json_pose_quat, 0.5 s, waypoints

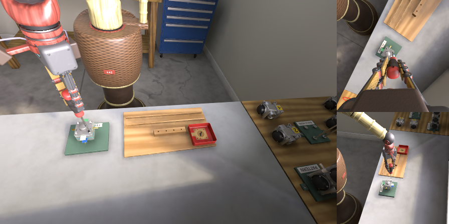R 630 -9 247, 2 -2 -100, 77 63 1, 30. Camera 952 172 601, -61 17 -77, 12 98 13
{"arm": {"position": [0.630, -0.009, 0.247], "rotation": [0.013, 0.429, 0.903, -0.002], "gripper": 0.030}}

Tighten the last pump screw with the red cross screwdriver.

{"arm": {"position": [0.633, -0.008, 0.245], "rotation": [0.009, 0.834, 0.552, -0.005], "gripper": 0.022}}
